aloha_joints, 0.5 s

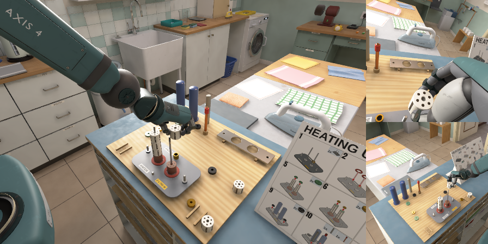R joints 10 3 139 -4 31, 500 -45 221, 19 28 -94, 83 -56 0, 26, tips 15 26 124, 24 66 125, 7 66 125. Torso joints 709. Base. Camera 204 -392 592, 55 58 -60, 72 -69 -2
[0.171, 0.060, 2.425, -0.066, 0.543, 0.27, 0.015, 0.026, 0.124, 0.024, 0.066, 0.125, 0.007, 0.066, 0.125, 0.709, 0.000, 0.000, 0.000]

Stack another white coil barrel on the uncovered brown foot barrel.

[0.135, 0.053, 2.457, -0.088, 0.544, 0.11, 0.016, 0.038, 0.121, 0.023, 0.060, 0.124, 0.006, 0.060, 0.123, 0.709, 0.000, 0.000, 0.000]
